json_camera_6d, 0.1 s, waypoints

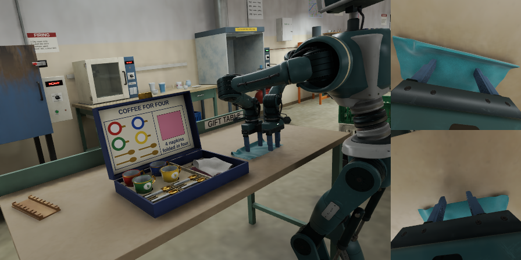R 358 75 1291, 12 97 23, -73 24 -64, 48. L 284 79 1373, 13 97 21, 74 -23 64, 90. Base. Camera 449, -10 -97 -24
{"right": {"position": [0.358, 0.075, 1.291], "rotation": [0.677, 0.090, -0.730, -0.727, 0.237, -0.644], "gripper": 0.048}, "left": {"position": [0.284, 0.079, 1.373], "rotation": [-0.664, -0.071, 0.744, 0.737, -0.230, 0.636], "gripper": 0.090}, "base": [0.000, 0.000, 0.000]}

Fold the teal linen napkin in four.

{"right": {"position": [0.355, 0.073, 1.293], "rotation": [0.667, 0.094, -0.739, -0.736, 0.235, -0.635], "gripper": 0.048}, "left": {"position": [0.281, 0.070, 1.372], "rotation": [-0.672, -0.071, 0.737, 0.730, -0.228, 0.644], "gripper": 0.050}, "base": [0.000, 0.000, 0.000]}
